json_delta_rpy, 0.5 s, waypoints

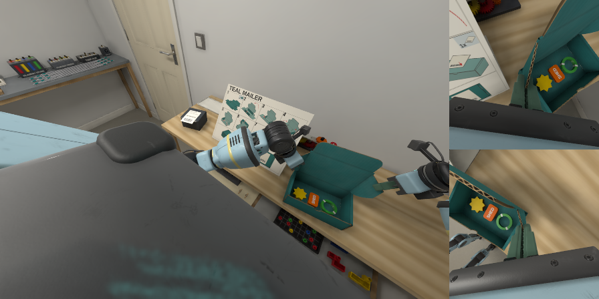R 604 -179 174, 18 25 -95, 82 -57 0, 2. L 553 69 137, 48 -33 -81, -57 -82 0, 2. Base. Head 40 49. Camera 110 51 610, 50 43 -75, 65 -76 0

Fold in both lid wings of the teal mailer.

{"right": {"position": {"x": -20.3, "y": 23.9, "z": -3.2}, "rotation": {"roll": 1.9, "pitch": -1.3, "yaw": -45.9}, "grip": 0.00}, "left": {"position": {"x": -12.2, "y": -39.5, "z": -1.5}, "rotation": {"roll": -1.1, "pitch": -2.6, "yaw": 45.7}, "grip": 0.00}, "base": {"forward": 0.0, "left": 0.1, "turn_left": 0.0}}
